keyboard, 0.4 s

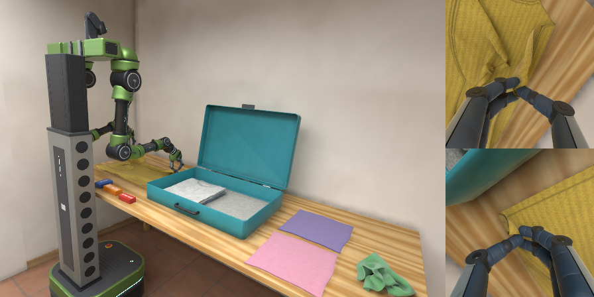R -285 572 1693, 11 98 16, -84 18 -51, 0, tips 0 -3 140, 12 7 144, -12 5 144. L -687 487 1938, 12 98 17, 27 -19 94, 0, tips 0 4 140, 12 -8 144, -12 -6 144. Base. Camera 636, 1 23 97, 100 -6 0

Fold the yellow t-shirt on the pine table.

R> a8 f7 s11 q2 l1 L> a21 f27 s31
